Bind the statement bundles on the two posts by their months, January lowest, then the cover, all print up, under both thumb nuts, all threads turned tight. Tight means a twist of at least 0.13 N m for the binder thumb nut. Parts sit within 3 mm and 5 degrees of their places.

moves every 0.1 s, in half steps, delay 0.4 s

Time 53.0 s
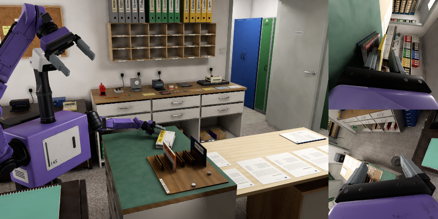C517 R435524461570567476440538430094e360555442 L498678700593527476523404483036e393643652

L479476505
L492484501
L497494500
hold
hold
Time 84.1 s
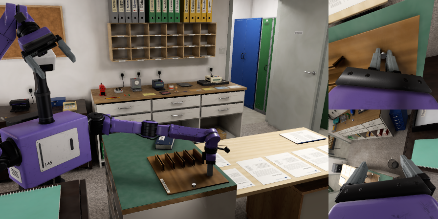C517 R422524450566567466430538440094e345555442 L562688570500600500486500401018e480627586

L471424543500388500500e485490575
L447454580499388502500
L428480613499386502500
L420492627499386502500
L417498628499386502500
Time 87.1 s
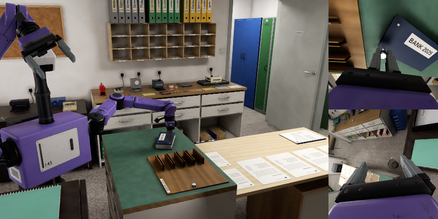C517 R422524449566567466430538440094e345555442 L508675655500600500481500598018e426605648

L507504500
L506504502
L502506501
L497506500
hold
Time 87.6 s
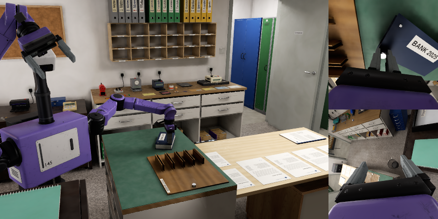C517 R422524450566567466430538440094e345555442 L508678655500600500481500598018e426606648

hold
hold
L497502500500548500500
L497502500500598500500
L497502500500636500500e504488498
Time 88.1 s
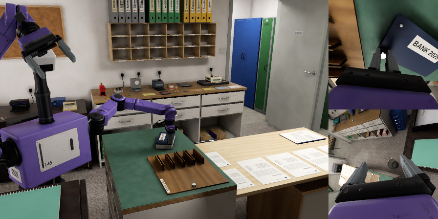C517 R422524450566567466430538440094e345555442 L509679655500600500482500598018e427607648

L498502499500646500500
L500502500500646500500
L500502500500646500500
L501502498500646500500e507492497
L501502498500648500500
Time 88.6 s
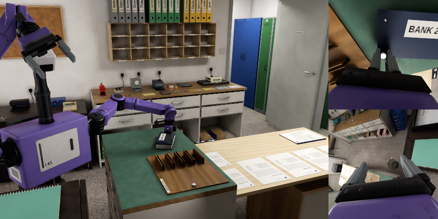C517 R422524450566567466430538440094e345555442 L508679655500600500547500588018e427605648

L500502497500648500500
L500502497500646500500e502488497
L500502497500646500500
L500502497500646500500
L500502497500648500500
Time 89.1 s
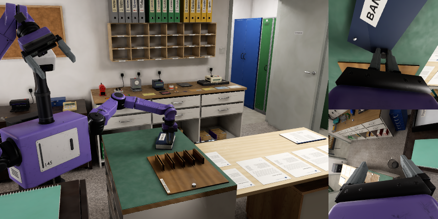C517 R422524450566567466430538440094e345555442 L509679655500600500600500497018e427604647

L498502499500648500500e500490497
L498502499500646500500
L497502498500646500500
L498502499500646500500
L498502499500648500500e498496499
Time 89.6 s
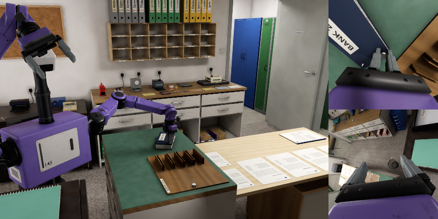C517 R422524449566567466430538440094e345555442 L509679655500600500551500414018e428603647

L498502499500646500500
L497502500500646500500e500490497
L497502500500646500500
L497502500500646500500
L499502502500646500500e501494498
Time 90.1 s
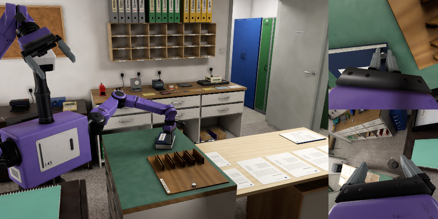C517 R422524449566567466430538440094e345555442 L509680655500600500445500416018e428602646

L499502502500646500500
L499502502500646500500
L499502502500638500500e501496498
L500502503500596500500
L500502503500548500500
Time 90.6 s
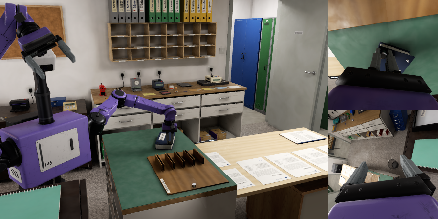C517 R422524449566567466430538440094e345555442 L508680654500600500403500523018e429600646

hold
hold
hold
L502500501500450500512
L502498501500400500500
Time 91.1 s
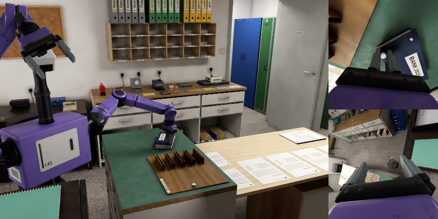C517 R422524449566567466430538440094e345555442 L508680655500600500436500577018e429599646

L502498501500362500500e499504502
L500498500500356500500
L500498500500356500500e500498500
L501498498501354498500
L500500500501354498500
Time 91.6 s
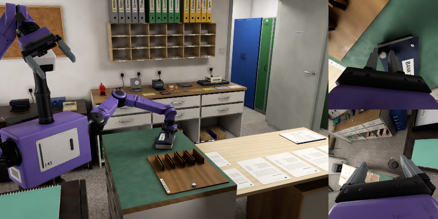C517 R422524450566567466430538440094e345555442 L508679655500600500408500540030e428600646

L500500500500354500500e497502500
L500500500500354500500
L500500500500354500500
L501500498500354500500
L500500500500356500500e497502500
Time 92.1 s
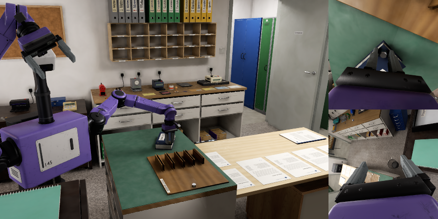C517 R422524449566567466430538440094e345555442 L508679655500600500417500445030e428600646

L500498500500356500500
L500500500500354500500
L500500500500354500500
L500500500500354500500e499506502
L500500500500354500500
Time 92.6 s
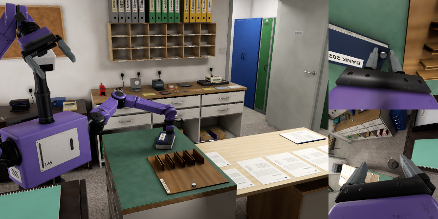C517 R422524450566567466430538440094e345555442 L508679655500600500512500401030e428602647

L498500499500354500500
L498500499500354500500e499504502
L498500499500354500500
L500500500500354500500
L500500500500356500500
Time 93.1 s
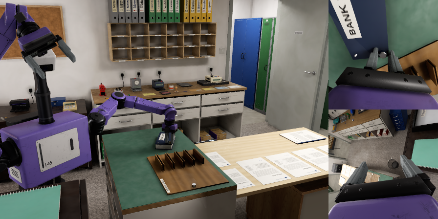C517 R422524450566567466430538440094e345555442 L509679655500600500598500478030e427604647

L500498500500356500500e502506501
L500500500499370502479
L500500500499452502500
L500500500500546500500
L500500500500618500500e501492498
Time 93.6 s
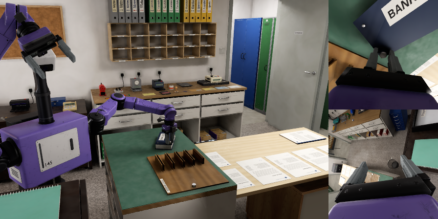C517 R422524450566567466430538440094e345555442 L508679655501600500563499578030e427605648

L500500500500642500500
L500500500500646500500
L500500500500644500500e504492498
L500500500500644500500
L500500500500644500500
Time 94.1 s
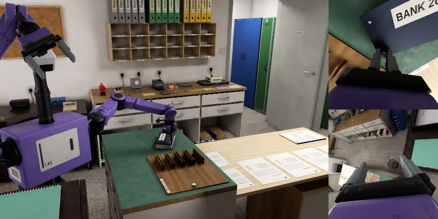C517 R422524450566567466430538440094e345555442 L508679655500600500580500560019e427605647

L500500500500646500500e502488497
L500500500500646500500
L500500500500644500500
L500500500500644500500
L500500500500644500500e502490497
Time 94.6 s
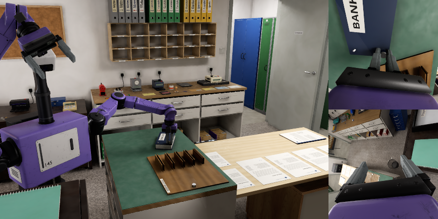C517 R422524450566567466430538440094e345555442 L508679655500600500589500455019e428603647

L500500500500646500500
L500500500500644500500
L500500500500644500500
L500500500500644500500e501494498
L500500500500646500500
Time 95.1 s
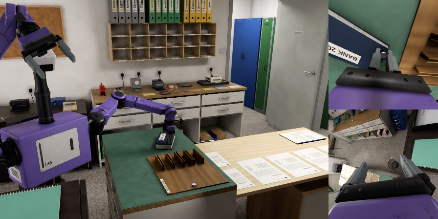C517 R422524450566567466430538440094e345555442 L508679655500600500511500401019e428602647

L500500500500646500500
L500500500500644500500e501496498
L500500500500644500500
L500500500500644500500
L500500500500646500500e501494498
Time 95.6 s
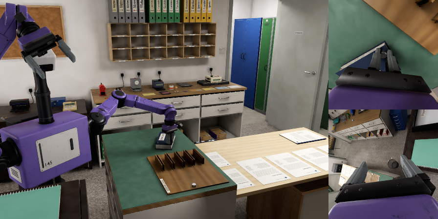C517 R422524450566567466430538440094e345555442 L508680655500600500416500445019e428601646

L500500500500638500500
L500500500500596500500
L500500500500548500500
hold
hold
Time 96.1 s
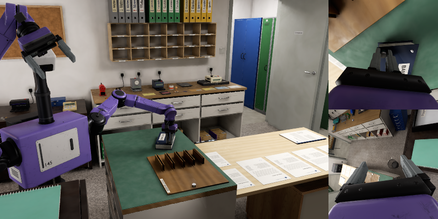C517 R422524450566567466430538440094e345555442 L508680655500600500419500559019e429600646

hold
L500500500500450500511
L500498500500400500500e501496498
L500498500500364500500
L500498500500356500500
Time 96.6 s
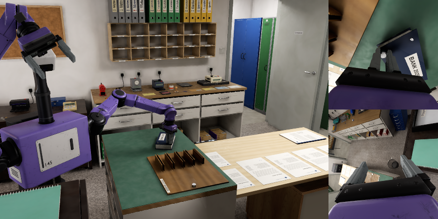C517 R422524450566567466430538440094e345555442 L508680655500600500434500575019e429600646

L500500500500354500500
L500500500500354500500e497502500
L500500500500354500500
L500500500501354498500
L500500500501354498500
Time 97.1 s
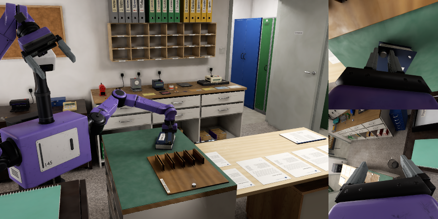C517 R422524449566567466430538440094e345555442 L508679655500600500400500493030e429600646

L498500499500354500500e497500500
L498500499500356500500
L500498500500356500500
L500500500500354500500
L500500500500354500500e496506502
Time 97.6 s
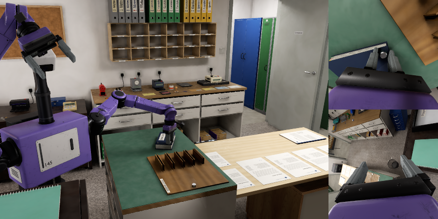C517 R422524450566567466430538440094e345555442 L509679655500600500452500412030e428601646

L500500500500354500500
L500498500500354500500
L500500500500354500500e497504500
L498500499500354500500
L500500500500356500500
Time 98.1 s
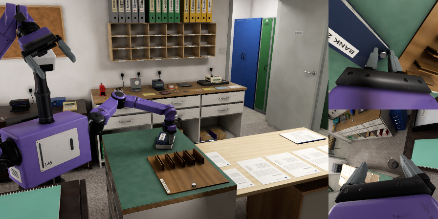C517 R422524450566567466430538440094e345555442 L508679655500600500566500425030e428602647

L500498500500354500500
L500500500500354500500e499506502
L500500500500354500500
L500500500500356500500
L500500500500372500479e499508502
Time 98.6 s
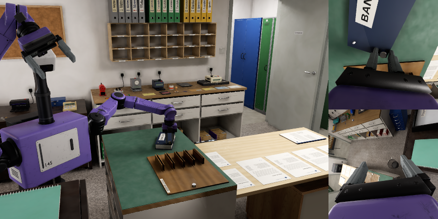C517 R422524450566567466430538440094e345555442 L508679655500600500597500526030e427604647

L498500499499452502500
L498500499500548500500
L498500499500618500500e501490498
L500500500500642500500
L500500500500646500500
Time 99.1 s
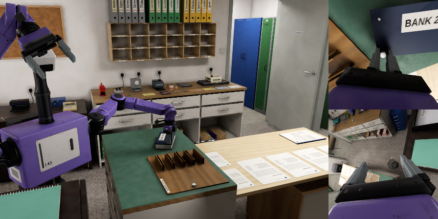C517 R422524450566567466430538440094e345555442 L509679655500600500536500593019e427606648

L500500500500646500500e505488496
L500500500500646500500
L500500500500646500500
L500500500500646500500
L500500500500646500500e502490497
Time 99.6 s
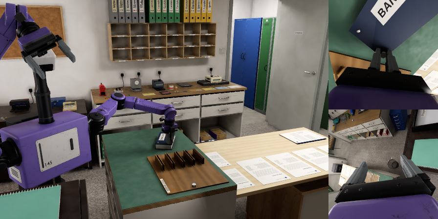C517 R422524449566567466430538440094e345555442 L508679655500600500597500522019e427604647

L500500500501646498500
L500500500501646498500
L500500500501646498500
L500500500500644500500e501494498
L500500500500644500500
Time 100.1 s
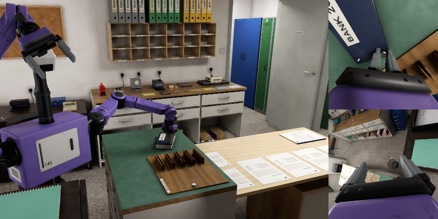C517 R422524450566567466430538440094e345555442 L508679655500600500571500430018e428603647

L500500500500646500500
L500500500500646500500e502492497
L500500500500646500500
L500500500501646498500
L500500500501646498500
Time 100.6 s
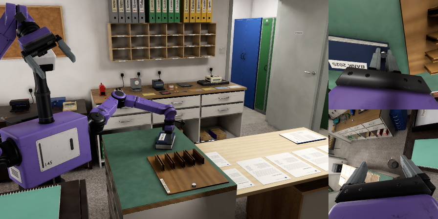C517 R422524450566567466430538440094e345555442 L508680655500600500459500409018e428601647

L500500500501646498500e501494498
L500500500500646500500
L500500500500646500500
L500500500500638500500
L500500500500596500500e501494498
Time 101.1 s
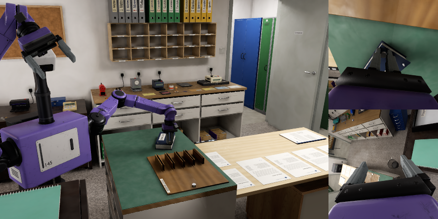C517 R422524450566567466430538440094e345555442 L508680655500600500401500486019e428601646

L500500500500548500500
hold
hold
hold
L500500500500452500512
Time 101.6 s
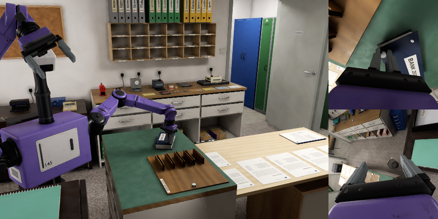C517 R422524450566567466430538440094e345555442 L508680655500600500433500574018e429599646

L500500500500402500500
L498500499500364500500e497500500
L498500499500354500500
L498500499500354500500
L500498500500354500500
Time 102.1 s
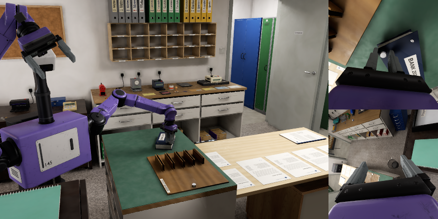C517 R422524450566567466430538440094e345555442 L509680655500600500424500564030e429599646

L500500500500354500500e499504502
L500500500500354500500
L500500500500354500500
L500500500500356500500e497502500
L500500500500354500500
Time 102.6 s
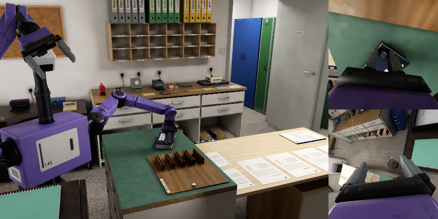C517 R422524450566567466430538440094e345555442 L508680655500600500413500451031e428601646

L500498500500354500500
L500498500500354500500
L500498500500354500500e499504502
L500500500500354500500
L500500500500356500500
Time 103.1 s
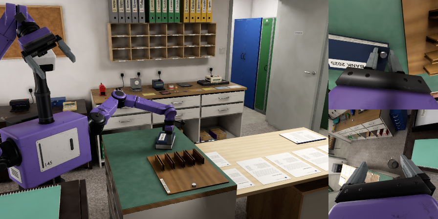C517 R422524450566567466430538440094e345555442 L508680655500600500494500400031e428601646

L498500499500356500500e499504502
L498500499500354500500
L500500500499354502500
L500500500499354502500e502508501
L500500500499354502500
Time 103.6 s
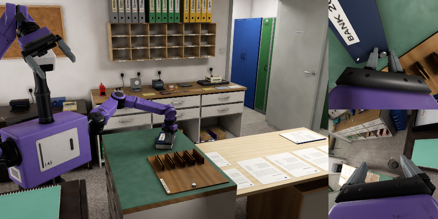C517 R422524450566567466430538440094e345555442 L509680655501600500592499460031e427603647

L500500500500354500500
L500500500500354500500e499506502
L500500500500372500479
L498500499500454500500
L498500499500548500500
